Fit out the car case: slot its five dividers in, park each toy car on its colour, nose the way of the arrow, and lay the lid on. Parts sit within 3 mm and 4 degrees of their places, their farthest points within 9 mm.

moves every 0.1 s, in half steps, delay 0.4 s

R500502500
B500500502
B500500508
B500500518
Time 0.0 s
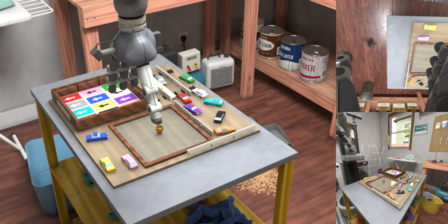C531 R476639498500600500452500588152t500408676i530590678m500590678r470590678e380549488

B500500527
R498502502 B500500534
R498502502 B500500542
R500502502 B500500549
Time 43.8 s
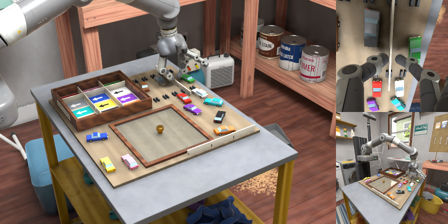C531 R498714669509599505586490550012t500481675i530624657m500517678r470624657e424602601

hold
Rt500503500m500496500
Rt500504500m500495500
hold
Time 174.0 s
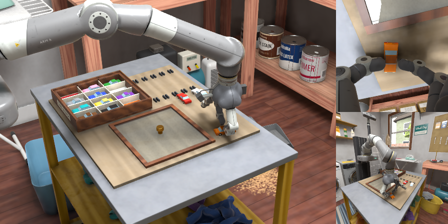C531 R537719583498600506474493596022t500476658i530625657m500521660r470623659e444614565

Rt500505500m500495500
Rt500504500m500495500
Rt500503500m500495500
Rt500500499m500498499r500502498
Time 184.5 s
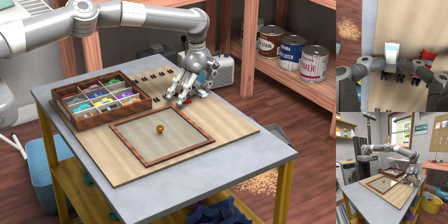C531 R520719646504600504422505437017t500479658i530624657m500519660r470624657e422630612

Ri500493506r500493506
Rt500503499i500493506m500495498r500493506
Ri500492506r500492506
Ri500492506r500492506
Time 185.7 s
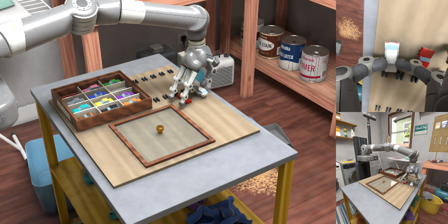C531 R520715646504600504422505438013t500480658i530609669m500516660r470609669e422628613

R378490508492436504500
R368500510490430504500
R360502512490428504500
R356500510490426502500
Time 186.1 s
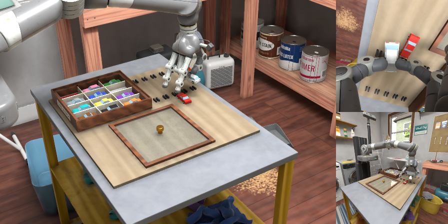C531 R510701647503600503436504424013t500480658i530606671m500516661r470606670e410615621

R354500509488424502500
R362500510488426500500e408458504
R376502510490434500500e416468501
R402510506492450500500
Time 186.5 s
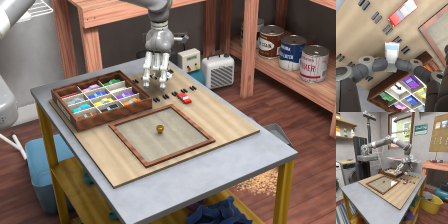C531 R482700649501600498481499402013t500480658i530606671m500516661r470606670e387599629

R436522503496468500500
R468532501498484500500
R490532500498494500500
R496524500
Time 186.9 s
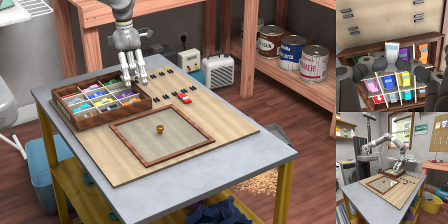C531 R453700651504600493535492407013t500480658i530606671m500516661r470606670e363586629

R498512498
hold
hold
R498502498
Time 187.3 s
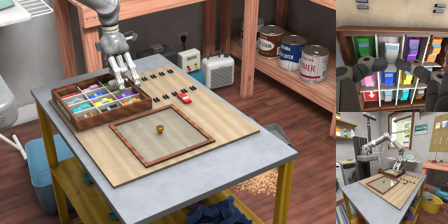C531 R444706652506599491549489414013t500480658i530606671m500516661r470606670e358585629

R498510498
R498520498
R498526498
R498526498
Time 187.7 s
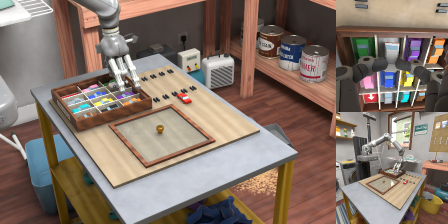C531 R444707652506599491549489414013t500480658i530606671m500516661r470606670e358586630

R498520498
R498512500
R498506500
hold
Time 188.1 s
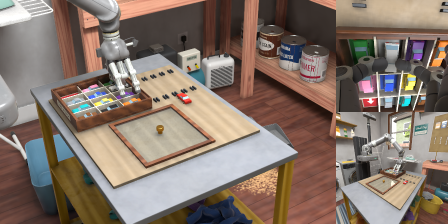C531 R444712651506599491549489414013t500480658i530606671m500516661r470606670e359588631

hold
Rt500501500m500497499
Rt500500501m500499500
Rt500498500m500502500
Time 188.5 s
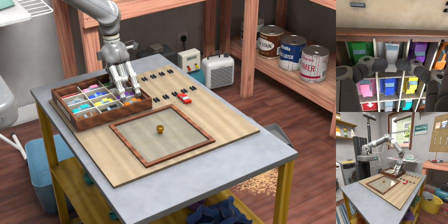C531 R444714652506599491549489414013t500480658i530606671m500516661r470606670e360589631

Rt500497500m500503500
Rt500496500m500504500
Rt500496500
hold
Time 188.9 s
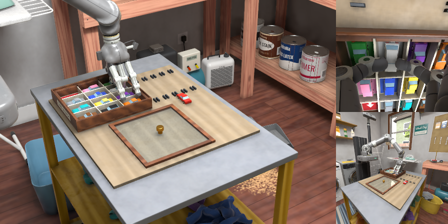C531 R444714652506599491549489414012t500480658i530606671m500516661r470606670e360589631

Rt500496501
hold
hold
R498486500t500496502m500501500
R500470498500498500500
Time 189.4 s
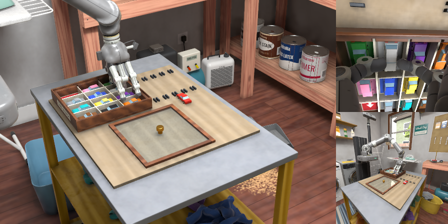C531 R444714651506599491549489414019t500477657i530606671m500520661r470606670e360589631

R508462496500494500500t500500501i500507495m500502499r500507496
R522466492500484500500t500502499i500512491r500511493
R554480487500460502500i500514490m500501499r500512492
R586494477502438502500i500512491r500511491
R613500470502422502500r500509493
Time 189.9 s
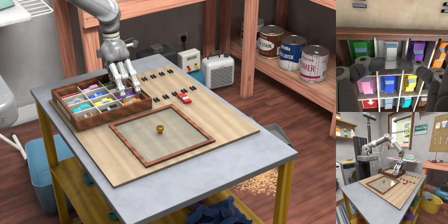C531 R444711652506599491550489414023t500474658i530606671m500520661r470606670e359587630

R623500470502412500500t500501500i500504497
R627500470502410500500i500502498e629524460
R627500468502410500500r500501499e629536456
R625500468502412502500i500502498
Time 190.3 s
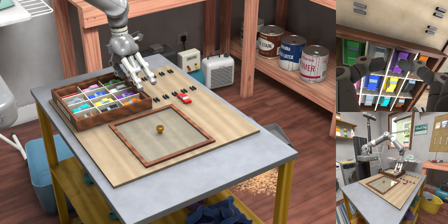C531 R456706649507600493572490432023t500475658i530620661m500522660r470618662e369583626

R619500470500416502500
R594510476500432500500
R560526483502456498500
R528536492502478498500
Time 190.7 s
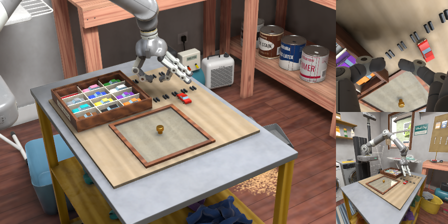C531 R484706643508600499599492493022t500476658i530622659m500522660r470624657e395585617

R508538496502492498500
R498528498
R496514498
hold
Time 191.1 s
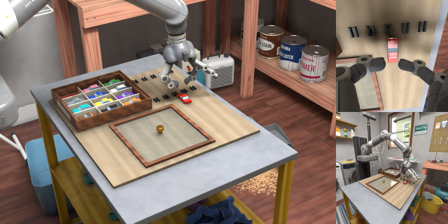C531 R505708638506600503590493542022t500476658i530623659m500522660r470625657e415593607

R496500500500500500500
hold
hold
R496508498
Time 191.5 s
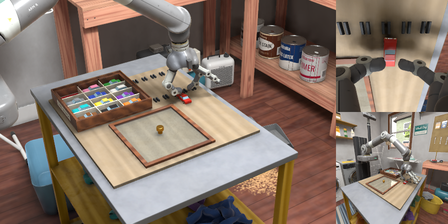C531 R506714638506600504589493545022t500476658i530623659m500522660r470625657e417596606

R496518498
R498522498500502500500
R498518498
R498512498
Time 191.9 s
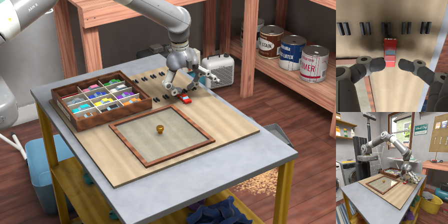C531 R506714638506600503589493545022t500476658i530623659m500522660r470625657e417597607

hold
hold
Ri500502498m500499500
Rt500505500m500495500
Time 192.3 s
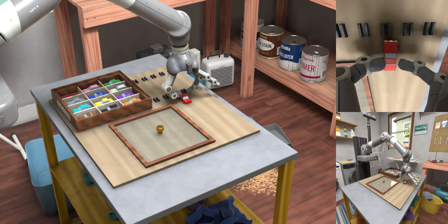C531 R506718638506600503589493545022t500476658i530623659m500522660r470625657e418599607

hold
Ri500502498m500495500
Rt500504500m500495500
Rt500503500m500495500
Rt500499499m500498499r500499501
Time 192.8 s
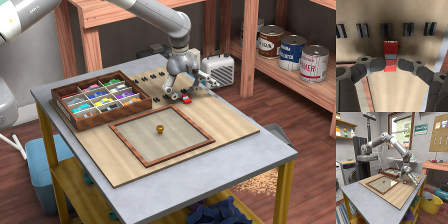C531 R506718638506600503589493545018t500478658i530622659m500519660r470625657e418599607

Rt500501498i500499501m500496497r500494505
Ri500496503r500493506
Rt500503499i500495504m500495498r500492506
Ri500495504r500492506
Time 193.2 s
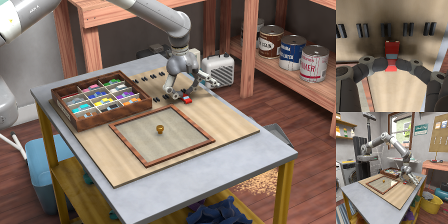C531 R506718638506600503589493545013t500481659i530622660m500516661r470625657e418599607

Ri500494504r500492506
Ri500495504r500493505
Ri500496503r500492505
R496490498i500496502
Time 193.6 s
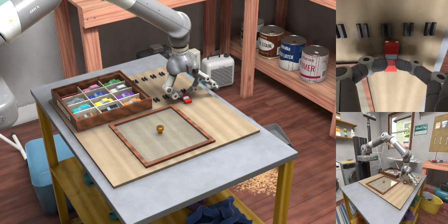C531 R506718638506600503589493545013t500480658i530617663m500516660r470617663e418599607

R496472498i500499500
R492448498500498500500i500499500
R484430498500494500500i500496502
R458430501500482498500
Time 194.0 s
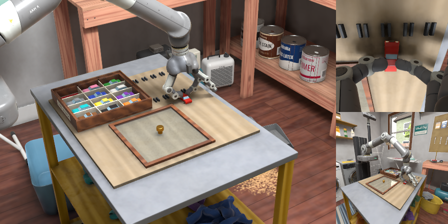C531 R506718638506600503589493545013t500480658i530612667m500516661r470608669e418599607

R424444503500468498500
R390466504500454498500e446432493
R370486504500444498500e444434487
R358500506502440500500e450442479
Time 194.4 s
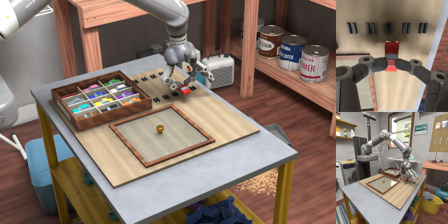C531 R504706638507600504587492548012t500480658i530608669m500516661r470606670e415592606

R358502506502440500500
R358502506502440500500
R358500506502438500500
R358500506502438500500
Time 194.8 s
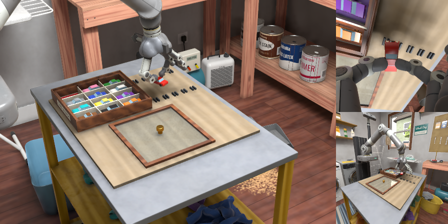C531 R479700640507599507564490576012t500480658i530606670m500516661r470606670e401573602

R358500506502440500500
R358502506502440502500
R358502506502438502500
R366502506502442502500
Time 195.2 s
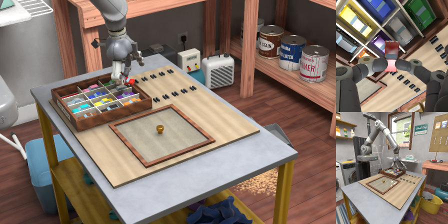C531 R448700641503599512522487597012t500480658i530606670m500516661r470606670e389559593

R378500506502448502500
R404508504502460504500
R440522501500474504500
R472532500500488502500
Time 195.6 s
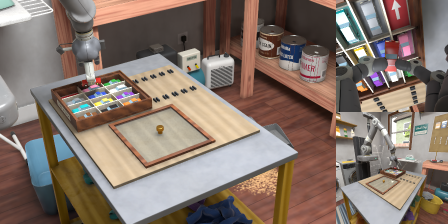C531 R417700642498599514476486596012t500480658i530606670m500516661r470606670e381552586

R488534500e523522534
R496524500
hold
R500502498
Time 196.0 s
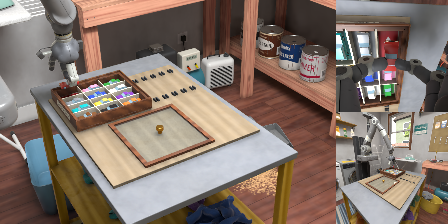C531 R399703643493599513451485586012t500480658i530606670m500516661r470606670e377550585

hold
hold
R498508500
R498518498
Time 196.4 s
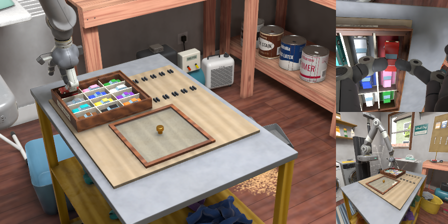C531 R399707643492599514451484586012t500480658i530606670m500516661r470606670e379552589

R498526498
R498528498
R498522498
R498516498
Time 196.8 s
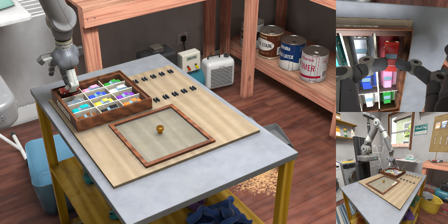C531 R399708643492599514451484586012t500480658i530606670m500516661r470606670e380553589

R498510498
hold
hold
Rt500502499m500496498
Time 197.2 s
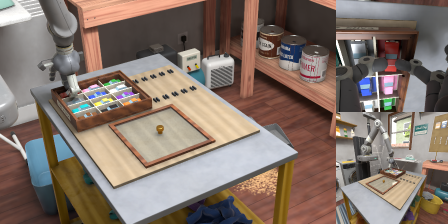C531 R399713643492599514451484586012t500480658i530606670m500516661r470606670e383556592

Rt500501500m500499500
Rt500499500m500501500
Rt500497500m500503500
R498502500t500496500m500504500
